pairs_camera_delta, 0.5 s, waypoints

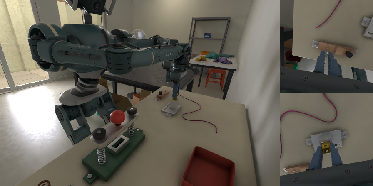R 177 6 674, -4 92 39, -52 32 -79, 21. L 181 -85 866, -3 92 39, -54 31 -78, 10. Base. Camera 356, 3 -92 -40

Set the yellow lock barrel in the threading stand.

R: position x=+0 y=+17 z=+8 rotation rx=+0.2 ry=-0.1 rz=+0.1 grip=-10 | L: position x=+1 y=+1 z=+0 rotation rx=+0.0 ry=+0.0 rz=+0.1 grip=-1 | base forward=+0 left=+0 turn_left=+0.0
